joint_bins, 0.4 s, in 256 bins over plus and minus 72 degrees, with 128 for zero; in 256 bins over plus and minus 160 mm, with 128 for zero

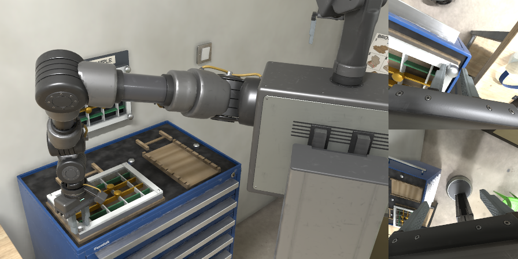R joints 143 -10 -117 69 -78 62 162, 488 12 497, 0 0 -100, 0 -100 0, 110. L joints 63 132 -128 113 -30 -3 132, -52 633 52, 1 2 -100, -93 36 0, 31. Torso joints 931. Base. Camera -797 114 850, 85 22 -49, 26 -96 3

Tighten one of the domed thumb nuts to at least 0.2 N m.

128 128 128 128 128 128 128 255 129 128 127 127 128 128 135 71 128 128 128 128
